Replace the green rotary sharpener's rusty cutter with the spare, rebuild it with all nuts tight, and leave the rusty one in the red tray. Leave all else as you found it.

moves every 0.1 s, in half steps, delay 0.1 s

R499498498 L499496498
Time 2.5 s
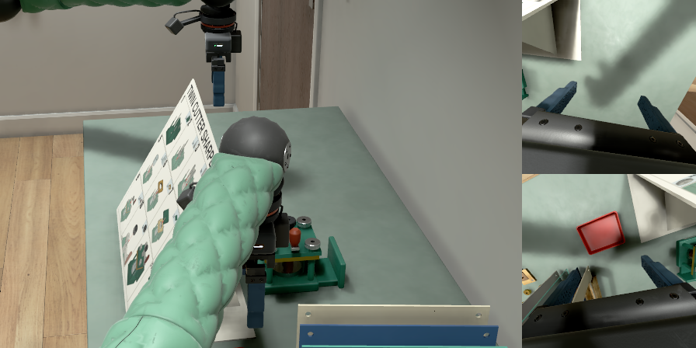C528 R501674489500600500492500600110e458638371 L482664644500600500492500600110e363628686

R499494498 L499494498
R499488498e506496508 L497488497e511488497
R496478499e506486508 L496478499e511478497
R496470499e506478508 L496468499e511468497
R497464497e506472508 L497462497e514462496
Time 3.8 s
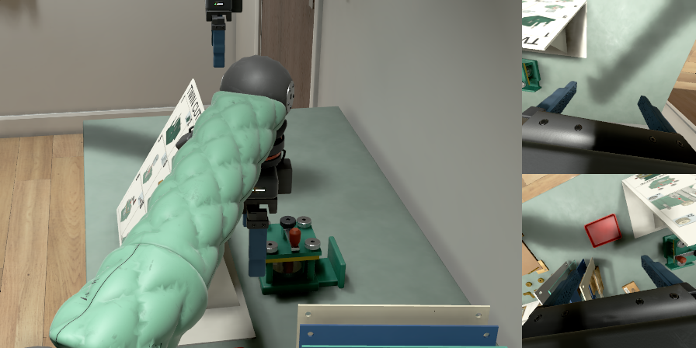C528 R501653489500600500492500600110e458618372 L482643644500600500492500600110e363608685

R499458498e506464508 L496456499e514456496
R499454498e506462508 L499454498e514452496
R497454497e506462508 L499452498e514452496
R497450497e506460508 L499450498e514452496
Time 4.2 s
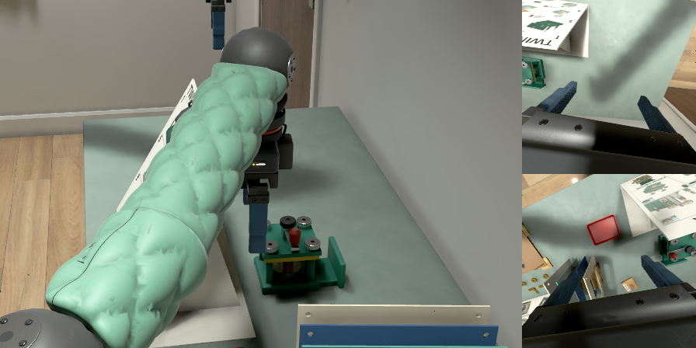C528 R501645489500600500492500600110e458609372 L482635644500600500492500600110e363600686

R499452498e505460510 L497450497e514452496
R498456499e507464511 L497454497e514454496
R498456499e505462510 L497454497e514454496
R499454498e505462510 L499452498e514452496
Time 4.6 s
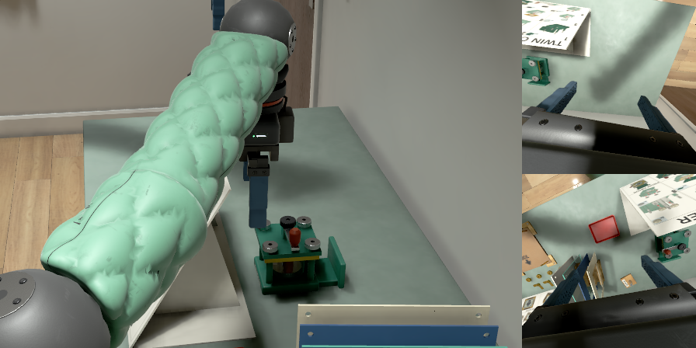C528 R501637489500600500492500600110e458600371 L482627644500600500492500600110e363591686

R497458497e506466508 L497456497e514456496
R497456497e506464508 L499454498e514454496
R497452497e505462510 L499452498e514452496
R499456498e505464510 L497456497e514454496
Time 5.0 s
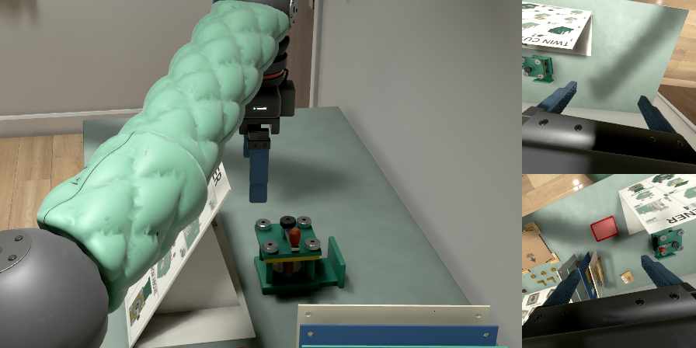C528 R501627489500600500492500600110e458591371 L482617644500600500492500600110e363582686

R499456498e507464511 L497456497e514456496
R499456498e507464511 L497454497e516456496
R497450497e507460511 L499448498e516450496
R497452497e505460510 L497450497e514448496
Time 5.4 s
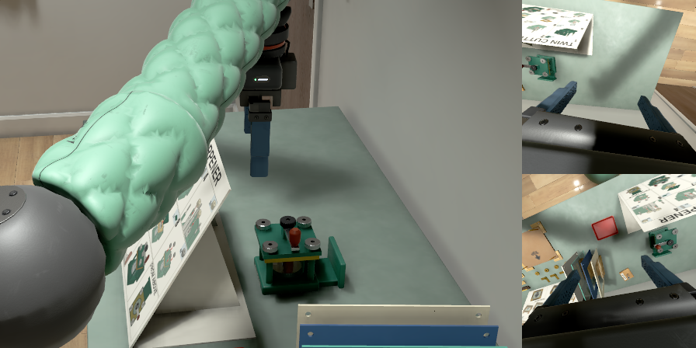C528 R501618489500600500492500600110e458583371 L482608644500600500492500600110e363573686

R497452497e505460510 L497452497e514450496
R497454497e507462511 L497454497e514452496
R498458499e507462511 L499458498e516452496
R498468499e507468511 L499466498e514456496
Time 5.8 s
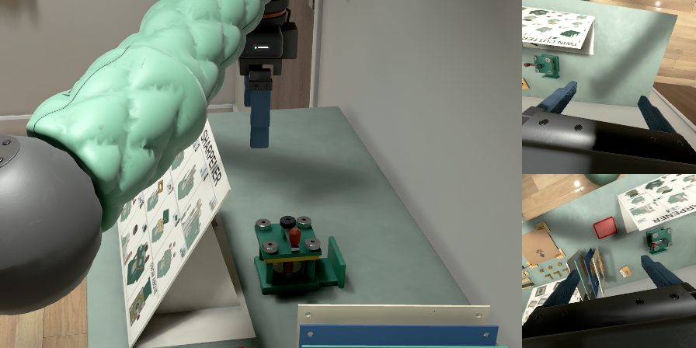C528 R501609489500600500492500600110e458574371 L482599644500600500492500600110e363564686

R499478498e505480510 L496476499e514468496
R497486497 L496486499
hold
hold
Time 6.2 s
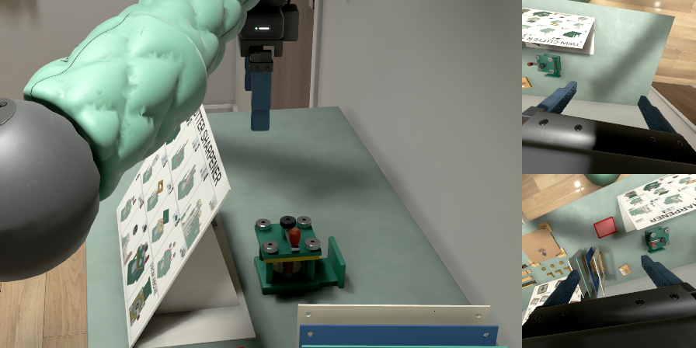C528 R501604489500600500492500600110e458568371 L482595644500600500492500600110e363558686

hold
hold
L501504482500508500500
L508516465500516500500
L519534443500526500500
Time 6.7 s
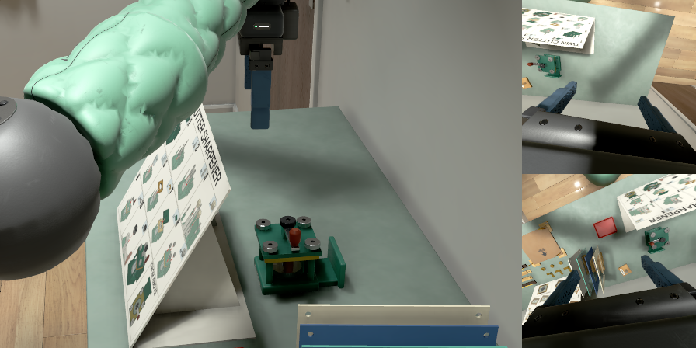C528 R501604489500600500492500600110e458568371 L482594644500600500492500600110e363558686

R499498496 L526546428500532500500
L529552419500538500500e568486476
L529552417501540498500e568484475
L528552414501540498500e571486471
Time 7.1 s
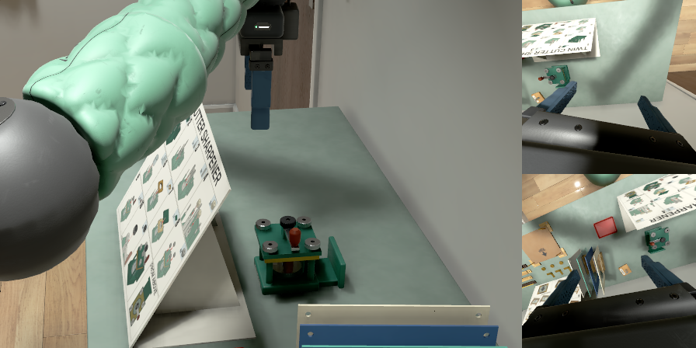C528 R501604489500600500492500600110e458568371 L487604631499600500515500599110e372557683

L525554416500538500500e574494470
L527554418500538500500e577496467
L530554415500540500500e580498463
L530554415498540499500e583502460
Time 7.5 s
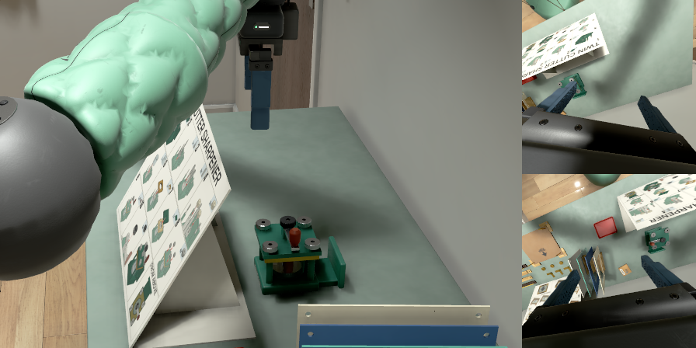C528 R501604489500600500492500600110e458567371 L493616614499600501542500591110e384554678

L529552417498540499500e581506460
L530554415501540498500e582506456
L527554416501540498500e583508452
L528554414500540500500e584512450
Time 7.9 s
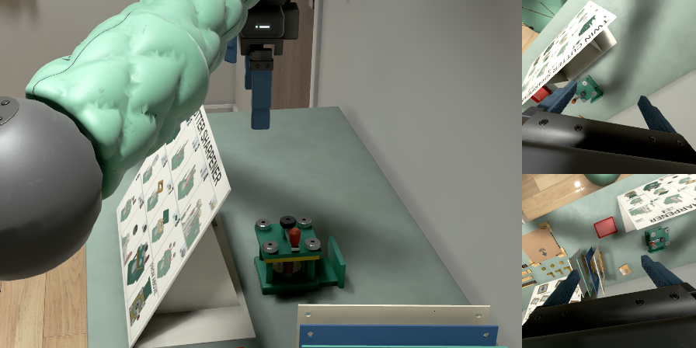C528 R501604489500600500492500600110e458568371 L500628597500600500566500575110e398555671

L529552419498538499500e583516448
L529554417498540499500e584520444
L529552419501540498500
L527552418501538498500
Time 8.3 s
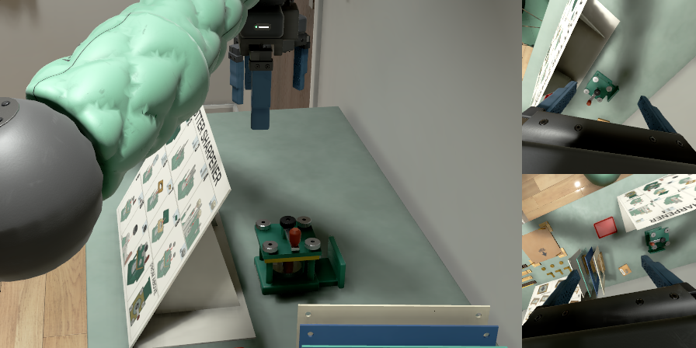C528 R501604489500600500492500600110e458567371 L507640580499600500585501553110e413556661

L527556418500538500500
L528564421500538500500e579534432
L526572428501534498500e571538436
L517576451499522498500e554542452
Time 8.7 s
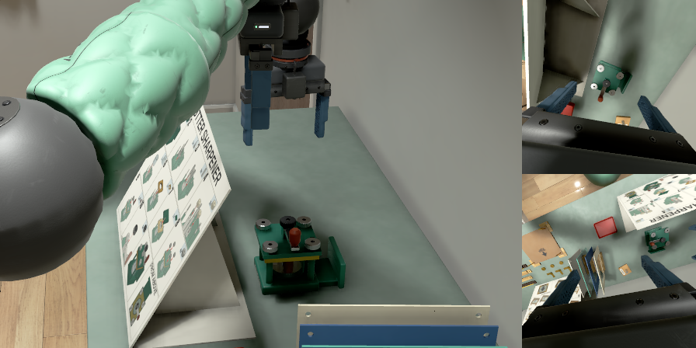C528 R501604489500600500492500600110e458567371 L513653563499600501596501527110e427561650

L506576473498512499500
L500560492
L496540499
L496518501501500498500
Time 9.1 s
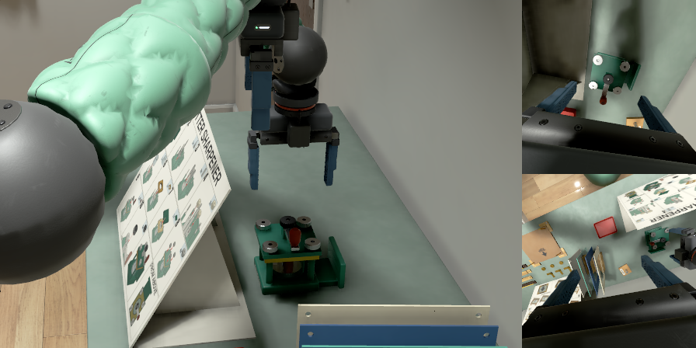C528 R501604489500600500492500600110e458567371 L516668556500600500599500517110e434568644

L498506501
hold
hold
hold
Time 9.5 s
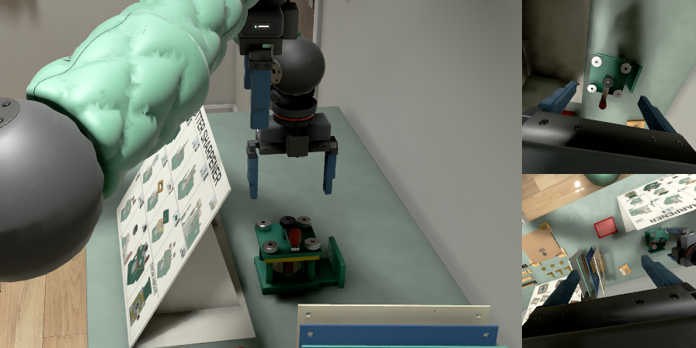C528 R501604489500600500492500600110e458567371 L515671557500600500599500516110e435570644

hold
L496494499
L494492498
hold
hold
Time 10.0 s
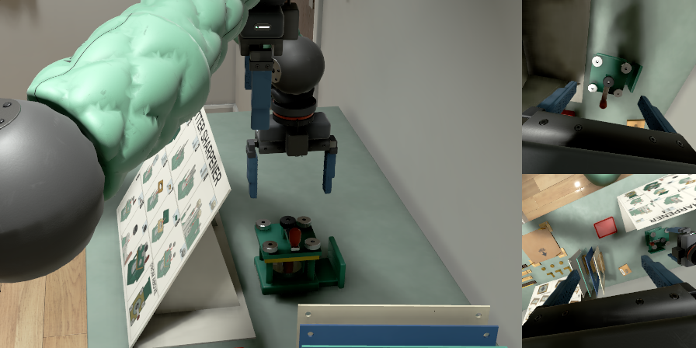C528 R501604489500600500492500600110e458567371 L515670557500600500599500517110e434570644

hold
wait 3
L498516499
L496534501e517524484
L496550501e520530481
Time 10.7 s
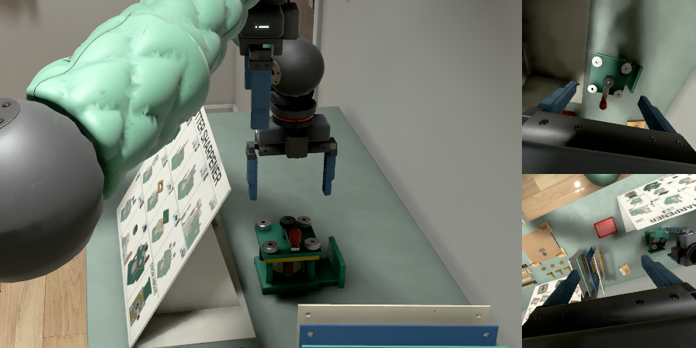C528 R501604489500600500492500600110e458567371 L515671557500600500599500517110e435570644

L496552499
L496564499
L498568499
L498564501e521542479
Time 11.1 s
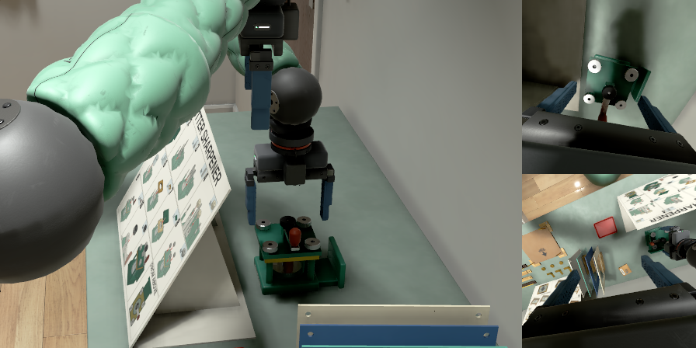C528 R501604489500600500492500600110e458567371 L515685557500600500599500517110e436576643

L498550499
L496538499
L498526499
L498512499
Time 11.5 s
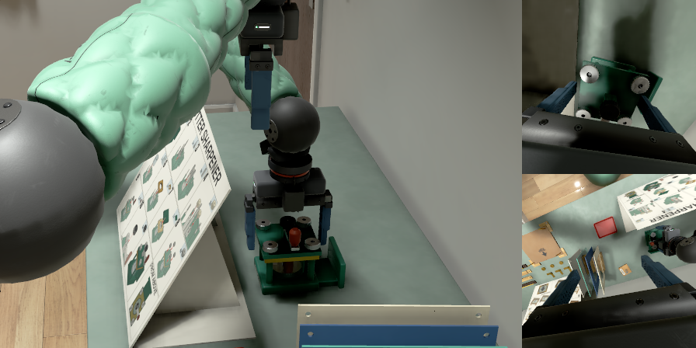C528 R501604489500600500492500600110e458567371 L515696557500600500599500517110e439582641

hold
hold
L498496499500500500470
hold
hold
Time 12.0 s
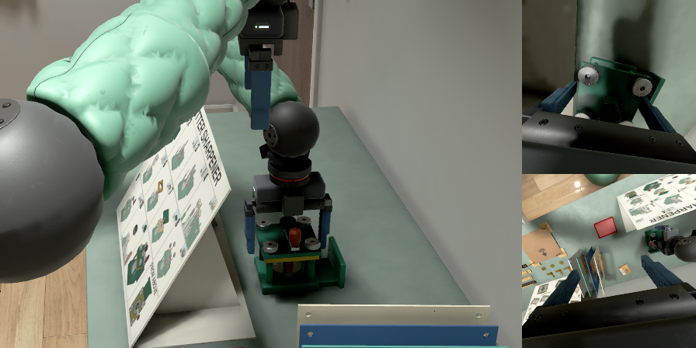C528 R501604489500600500492500600110e458567371 L515697557500600500599500516110e439583641

hold
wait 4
L506484502
L515474505
L537472509
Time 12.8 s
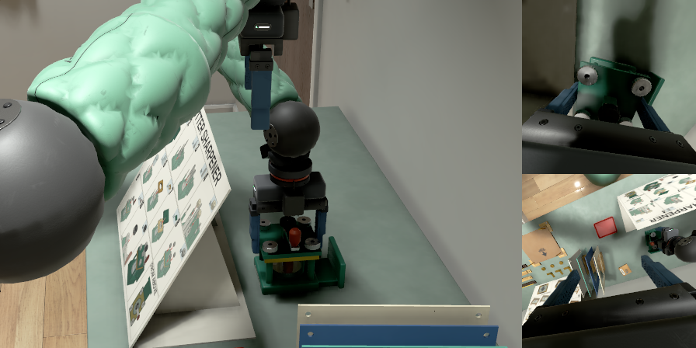C528 R501604489500600500492500600110e458567371 L515697557500600500599500516095e439583641

L553472512e521502473
L559472512
L557472513
L551462511
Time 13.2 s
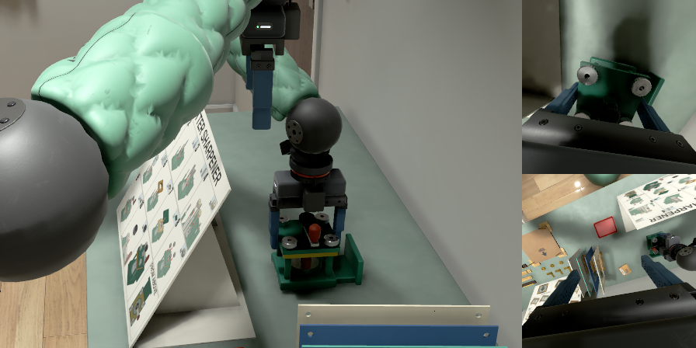C528 R501604489500600500492500600110e458567371 L524696560499600500599501516095e441583638

L547466510
L530480505e521512471
L510512501501500498515e518524474
L501510498e515520477
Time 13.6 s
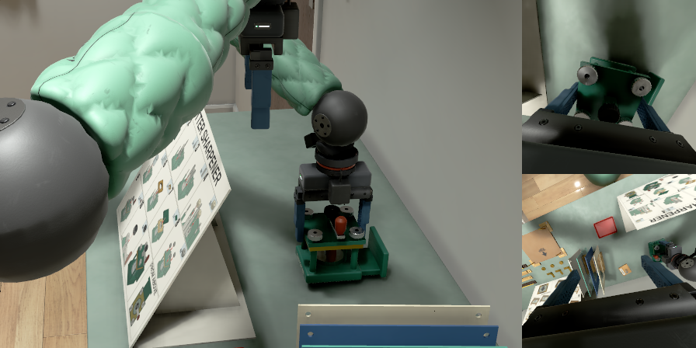C528 R501604489500600500492500600110e458567371 L533694562499600500599501516095e443585635

L499494498
hold
hold
hold
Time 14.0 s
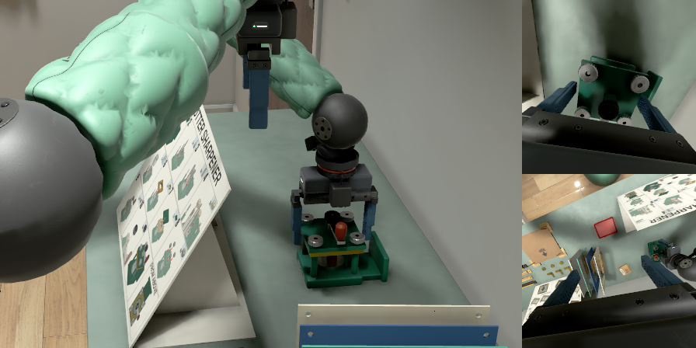C528 R500604489500600500492500600110e458567371 L534696562500600500599500516110e444585634

hold
hold
hold
hold
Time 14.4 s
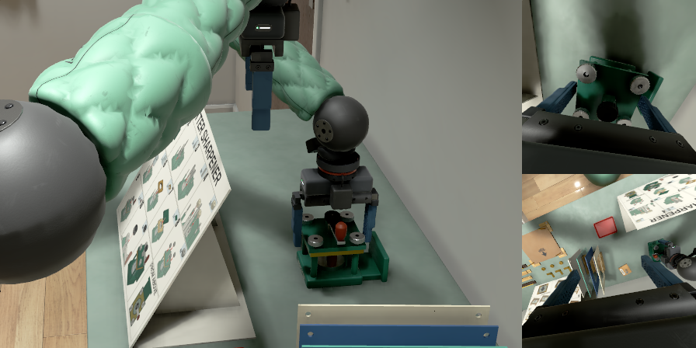C528 R501604489500600500492500600110e458567371 L534697562500600500599500516110e444585634

hold
L498478499
L498458499
L498438499501502498500
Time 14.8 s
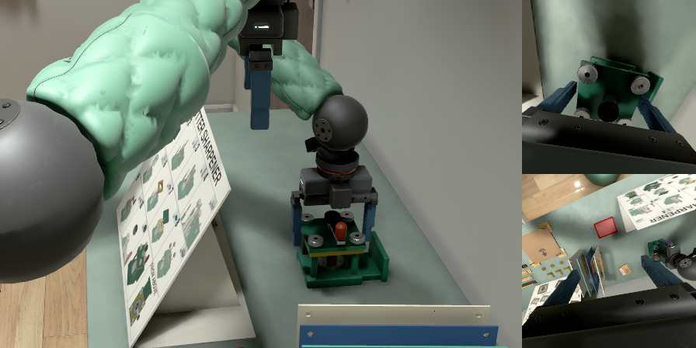C528 R501604489500600500492500600110e458567371 L534695562499600501599500516110e444585634

L498434499501506498493
L498438499500522500500e504484493
L498452499499538502486e508488488
L499466498500548500500
